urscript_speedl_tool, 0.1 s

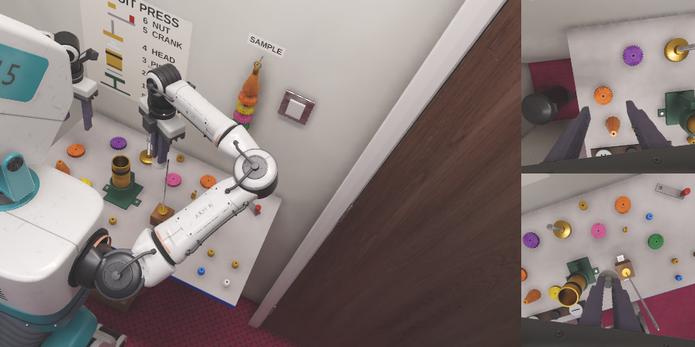R -67 852 710, 1 100 0, 68 -1 -73, 14. L -330 942 870, 0 100 0, 94 0 -33, 62. Base. Camera 1091, 19 76 62, 97 -24 0

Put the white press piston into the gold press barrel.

speedl(in_tool([-0.125, -0.178, -0.073, -0.04, -0.07, -0.69]), a=5) # right
rq_move(240) # right
speedl(in_tool([0.000, 0.000, 0.000, 0.00, 0.00, 0.00]), a=5) # left
rq_move(131) # left
set_base([0.000, 0.000, 0.00])
